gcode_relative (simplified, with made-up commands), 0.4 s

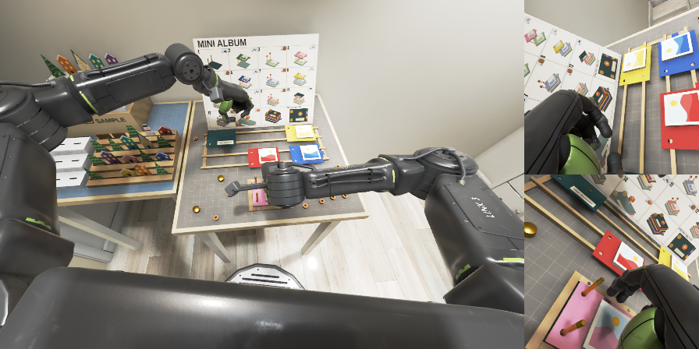R 377 11 40, 1 0 -100, 99 17 1, 73, tips 15 3 124, 23 91 126, 6 91 125, -10 42 58, -21 40 53. L 563 123 133, 1 1 -100, -64 77 0, 8, tips 18 -30 106, 18 -64 107, 6 -43 74, -10 -40 66, -22 -39 59. Base. Head 5 57. Camera 94 7 546, 55 5 -84, 9 -100 0

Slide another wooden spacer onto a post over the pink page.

T1 G91 G1 X15.0 Y1.3 Z65.3 A-0.5 B0.0 C3.0 S74.4
T1 M100 (ring) 0.2 -0.5 4.9
T1 M100 (little) -0.8 -0.6 4.0
T2 G91 G1 X-0.1 Y0.0 Z-0.6 A0.0 B0.0 C0.0 S8.5
